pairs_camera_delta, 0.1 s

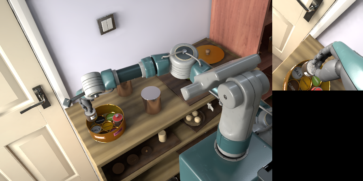R -195 78 1062, 14 72 69, -62 -47 62, 6, tips 15 36 124, 24 57 125, 7 58 125, -10 42 58, -21 41 53. Base. Camera 900, -14 -71 -69

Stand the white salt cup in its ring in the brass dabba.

position x=-3 y=+7 z=+4 rotation rx=+0.1 ry=-0.2 rz=+0.0 grip=-6 thumb thumb_x=+1 thumb_y=+7 thumb_z=-2 index index_x=-1 index_y=-4 index_z=-1 middle middle_x=+0 middle_y=-3 middle_z=-1 ring ring_x=+0 ring_y=-1 ring_z=+0 little little_x=+0 little_y=+0 little_z=+0 | base forward=+0 left=+0 turn_left=+0.0
